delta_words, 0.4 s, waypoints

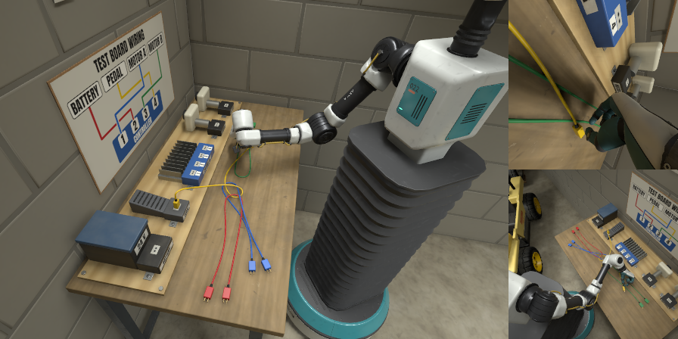R 16 745 986, 58 69 44, -79 35 50, 0, tips 16 37 122, 16 58 123, 6 44 73, -10 41 65, -21 40 59. Base. Camera 782, 4 68 73, 100 -6 0

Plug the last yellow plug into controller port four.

R right 6 down 13 away 7 tipnear 6 cw 4 tipright 9 open 11t499491502i498507502m500500502r500500501l500500501 B500500500
